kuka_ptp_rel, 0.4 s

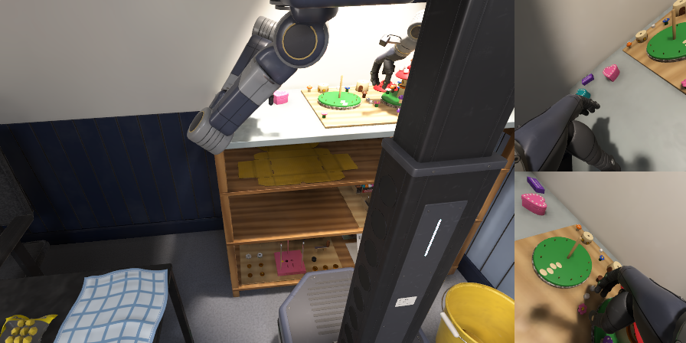R joints 61 82 -93 111 56 -63 46, 497 -203 958, 0 0 -100, 98 18 0, 32, tips 15 24 124, 23 70 125, 6 70 125, -10 40 66, -21 39 59. L joints 71 46 -73 130 36 -98 32, 407 233 975, 0 0 -100, -100 0 0, 96, tips 15 12 123, 21 -106 124, 4 -106 125, -13 -107 122, -28 -104 102. Torso joints 583. Base. Camera -532 367 1303, 83 -8 -55, -11 -99 -3

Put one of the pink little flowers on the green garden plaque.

R: PTP_REL {A1 0.96, A2 -4.00, A3 -4.03, A4 -0.16, A5 -5.55, A6 2.17, A7 0.82}
R: GRIP(32.1)
